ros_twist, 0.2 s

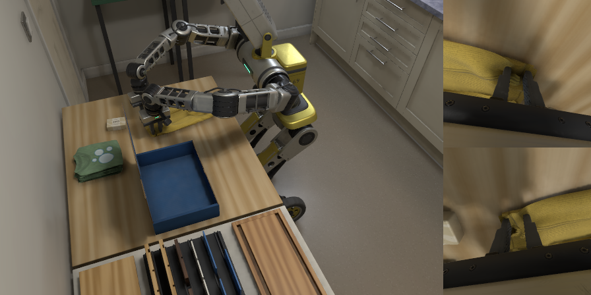R 548 -16 18, -4 17 -99, -99 -17 1, 22. L 533 81 18, 4 -17 -98, 98 17 1, 22. Base. Camera 613 1231 1052, -21 -67 -71, -95 32 -2

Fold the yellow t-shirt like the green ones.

right_twist: {linear: {x: 0.000, y: 0.000, z: 0.000}, angular: {x: 0.00, y: -0.01, z: 0.00}}
right_gripper: {position: 0.017}
left_twist: {linear: {x: -0.003, y: 0.004, z: 0.001}, angular: {x: 0.00, y: 0.00, z: 0.00}}
left_gripper: {position: 0.018}
cmd_vel: {linear: {x: 0.000, y: 0.000}, angular: {z: 0.00}}
